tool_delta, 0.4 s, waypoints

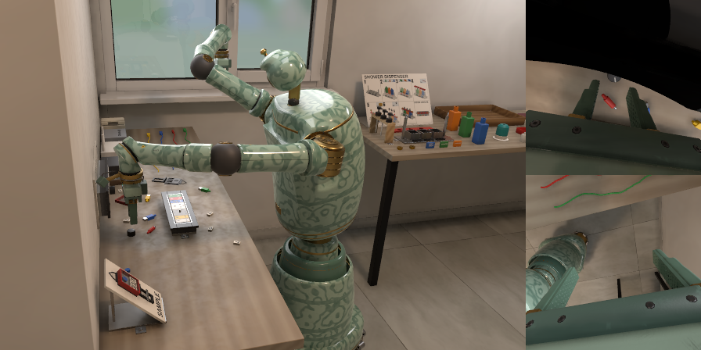R -160 494 2078, 0 100 0, -29 0 96, 110. L -358 726 1302, -1 100 0, -34 0 94, 41. Base. Camera 789, 2 40 92, 100 -5 0

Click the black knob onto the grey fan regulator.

R500500500 L506500546500500500500
